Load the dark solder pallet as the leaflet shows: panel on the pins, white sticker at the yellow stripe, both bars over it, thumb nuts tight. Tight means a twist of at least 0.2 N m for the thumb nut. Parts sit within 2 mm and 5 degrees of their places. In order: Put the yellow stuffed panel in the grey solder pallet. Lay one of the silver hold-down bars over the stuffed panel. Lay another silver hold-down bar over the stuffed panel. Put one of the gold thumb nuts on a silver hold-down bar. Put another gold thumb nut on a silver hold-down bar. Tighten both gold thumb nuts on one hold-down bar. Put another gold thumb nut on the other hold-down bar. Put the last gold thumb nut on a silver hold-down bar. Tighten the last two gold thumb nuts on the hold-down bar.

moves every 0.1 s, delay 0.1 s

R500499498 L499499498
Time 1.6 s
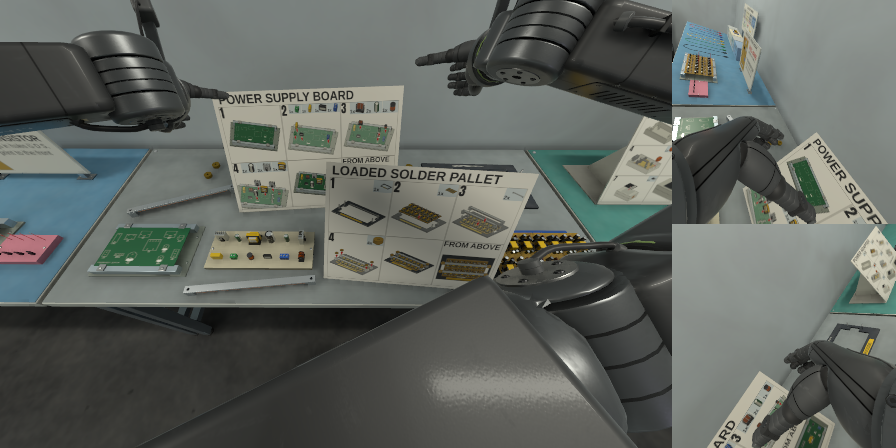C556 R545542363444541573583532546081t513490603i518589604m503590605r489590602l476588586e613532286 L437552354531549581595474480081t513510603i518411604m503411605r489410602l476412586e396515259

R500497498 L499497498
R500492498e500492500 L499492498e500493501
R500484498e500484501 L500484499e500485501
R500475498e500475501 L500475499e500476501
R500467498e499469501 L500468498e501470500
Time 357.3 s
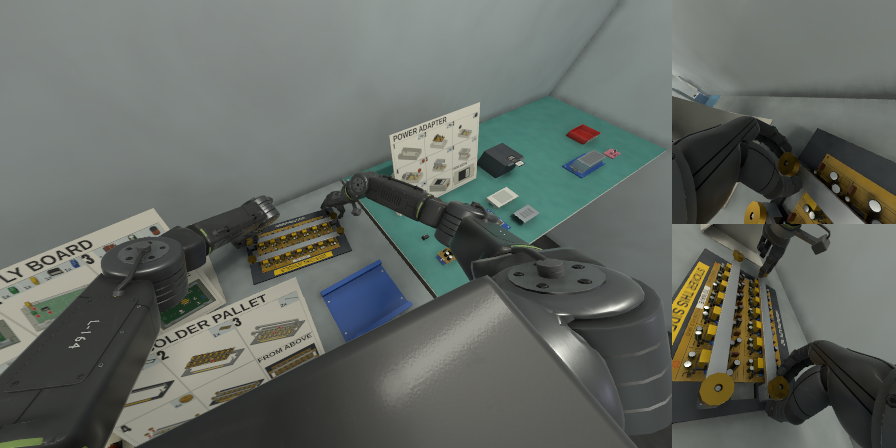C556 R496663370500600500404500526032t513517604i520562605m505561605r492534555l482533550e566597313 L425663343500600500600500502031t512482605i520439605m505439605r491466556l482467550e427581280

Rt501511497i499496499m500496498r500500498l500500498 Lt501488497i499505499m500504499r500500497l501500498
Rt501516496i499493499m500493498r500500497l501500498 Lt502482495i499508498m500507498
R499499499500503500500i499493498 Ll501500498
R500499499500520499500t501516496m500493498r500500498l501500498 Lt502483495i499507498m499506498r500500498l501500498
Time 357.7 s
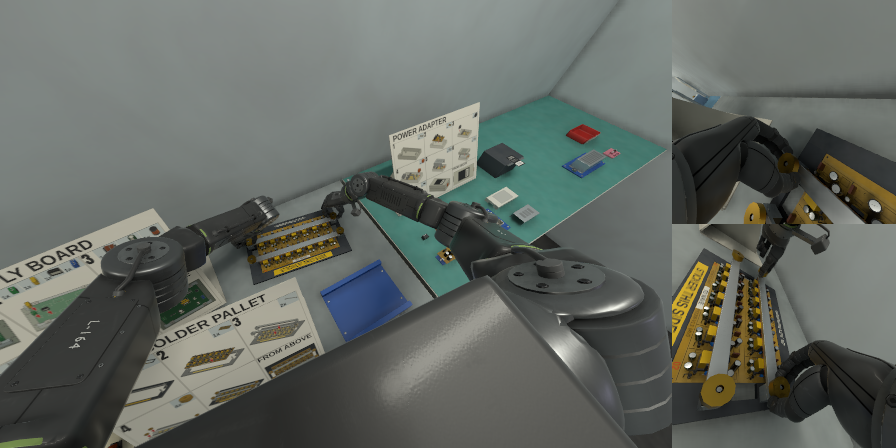C556 R496663370500600500404500527021t513522604i519557605m505556604r492534554l482533549e565597312 L425663343500600500600500501021t512478604i520445605m505444604r492466554l482467549e427581280

R500500498500538499500i500494499r500500498 Lr500500498
R499499497500553500500r499500498l500500498 Lr500500498l500500498
R499499496500561501500i499493499r499500498l500500498 Lm500506498r500500498l500500498
R499499497501565501500t506515496m500493497r500500498
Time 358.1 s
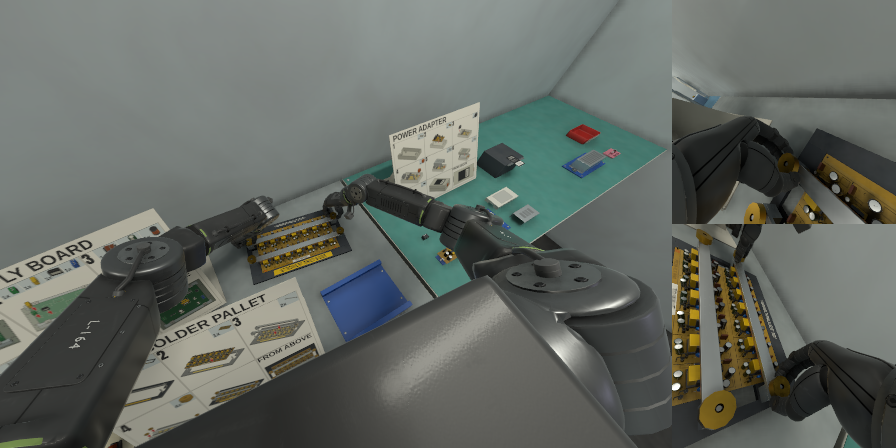C556 R496663370501600499416502554018t510524604i521555605m505555605r492534551l483533546e568598310 L425663343500600500600500501019t513477604i520446605m505445604r492467551l483467546e427581281

R499499499502565501500 Lr500500498l500499498
R499498500502556500500t511514496m499491496r500501498l500501498
R499498501502543500500
R498498500502527500500t514514496i498494498m499491497 Lt502483495r500499499l500499499
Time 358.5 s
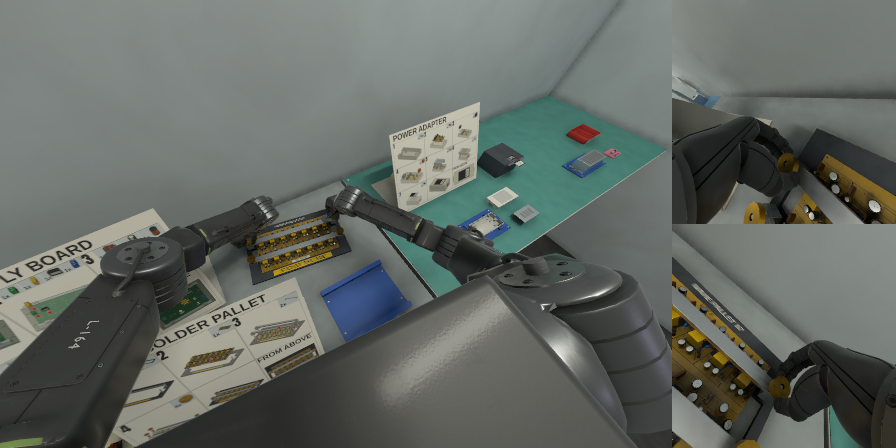C556 R496663370500600499466501594017t506525603i520555605m506555605r492534549l482533544e564607303 L425663343500600499600500501019t512477604i520445605m505445605r492467549l482467544e427581280

R498499499t514514496i498492497m500496499r500501499l500501499 L500499499
hold
Lt502485496i499508498m500509497r500499499l500499500
hold
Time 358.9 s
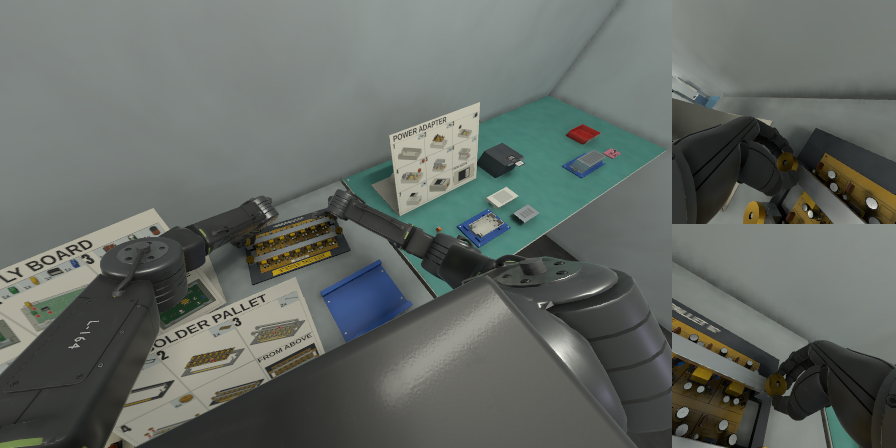C556 R497663370500600501488499599014t509526603i520556605m505550603r492535547l482535543e560610301 L424663343499600499600501501019t512475604i520444605m505443605r492466548l482466543e427581280

Rt512513496i498491497m500499500r499501500
Rt509510497i499493498r500501500 Lt503483494i498510497m500511496r499499499
R497499498499501500500t503503499i500498499m500499500 Lt504474489i498515495m500515493
Rt500499500i500501500m500501500r500499500 Lt504473488m499516493
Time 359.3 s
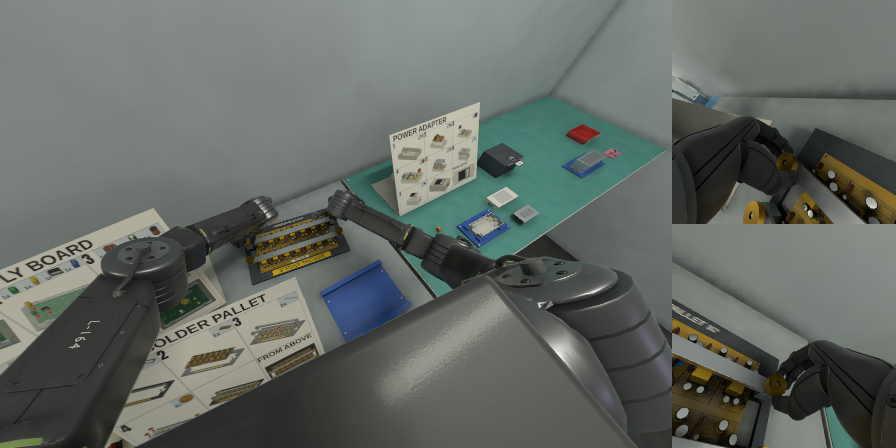C556 R497663370500600501489499599014t509527603i519556605m505550603r492536547l482535543e560610301 L424663343499600499600501501019t512475604i520444605m505443605r492465547l482465543e427581281

Rt500499500i500501500r500499500 Lt504472488i498516494m499517493r500499500
R498499498500499499500t501498500i500502500m500502500
R499499498500489499500t502498500i500502500m500503500
R499499498500477500500t503494500i500506500m500507500r500500501l500500501
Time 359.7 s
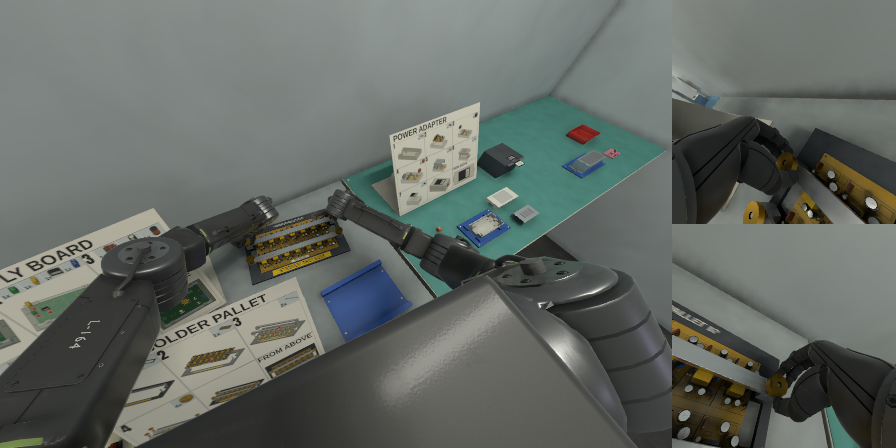C556 R496663370500600500490500599018t507524603i520558605m505552603r492535547l482535543e559610301 L425663343499600499600501501018t512475604i520446605m505443605r491464547l482465543e427581280

R500499498500467500500t505492501i500504500m500510501r500498502
R501499498500463500500m500509501r500499505l500498504e523481514
R501499499500465500500t502497501m500504501l500499503
R501499500500470500500r500500503l501499505
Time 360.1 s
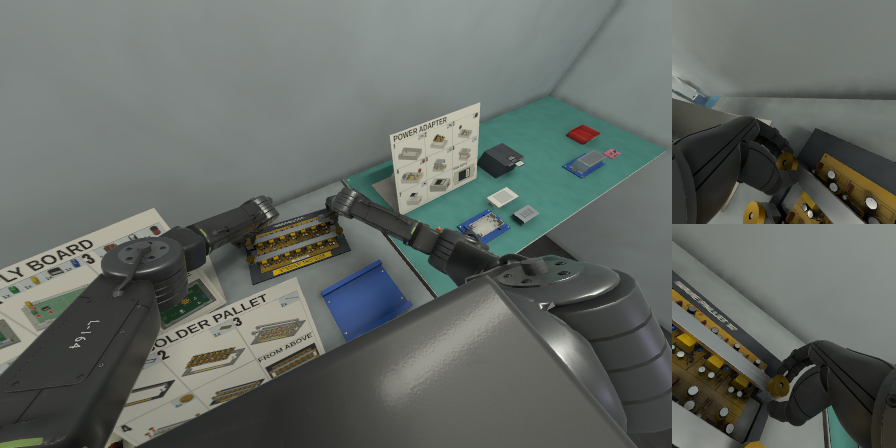C556 R496663370500600500468500595031t511518604i520562605m505560604r492534549l482535544e565607303 L425663343500600500600500501018t512475604i520446605m505443605r491464547l482465543e428581281

R500498500500479501500r500500502
R501498500t501500500r500500502l501499502
Rl500500501
Rr500500502l500500501
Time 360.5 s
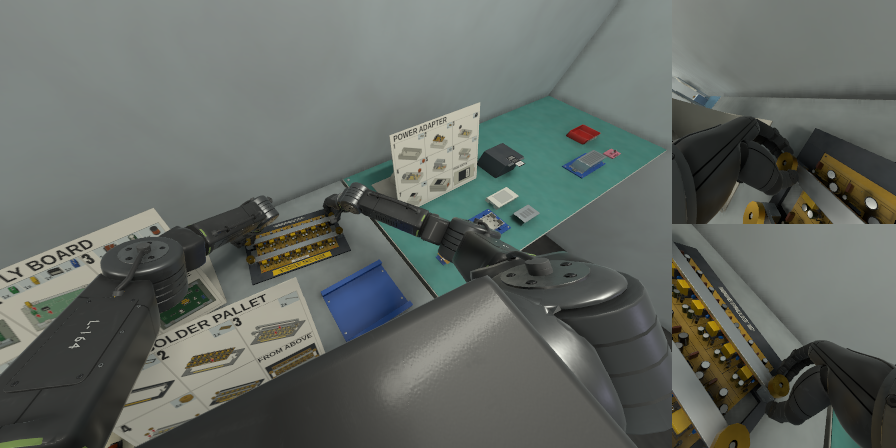C556 R496663370500600500440500580034t512516604i520562605m505562605r492533554l482533549e568602306 L425663343500600499600500501018t512475604i520446605m505443605r491464547l482465543e428581280

Rl500500501
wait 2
R498499499
R496499500t500503500i500498500m500498500
Rt500508500i500493500m500493500
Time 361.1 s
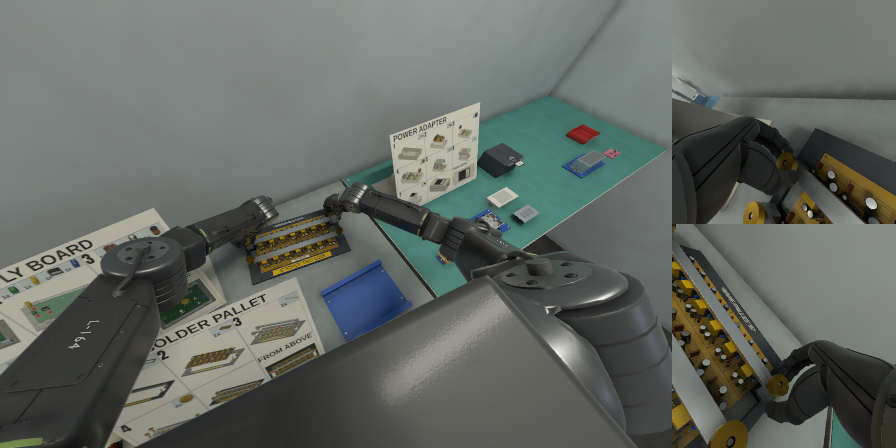C556 R496663370500600500439500579034t513516604i520562605m505562605r492533555l482533550e569602307 L425663343500600499600500501018t512475604i520446605m505443605r491464547l482465543e428581281

Rt500512500i500489500m500489500
Rt500508500m500492500
Rt501508497i499500499m500500499r500500499l500500499
Rt503523491i498494497m500495496r500500498l500500498
